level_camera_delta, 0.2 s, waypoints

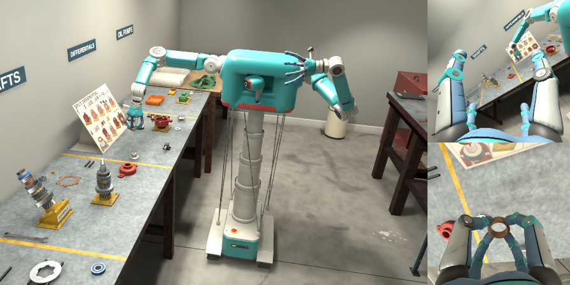R -389 815 1834, -15 99 -6, 91 16 39, 30, tips 0 -22 121, 22 0 121, 0 21 121, -21 0 121. L 356 391 1633, -98 14 13, 11 -12 99, 126, tips 0 73 123, 73 0 123, 0 -73 123, -73 0 123. Base. Camera 957, 3 43 90, 100 -6 0

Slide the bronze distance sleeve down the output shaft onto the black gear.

R523466471498493507485t500530479i459500467m500460466r541500466 L500500500 B500500500
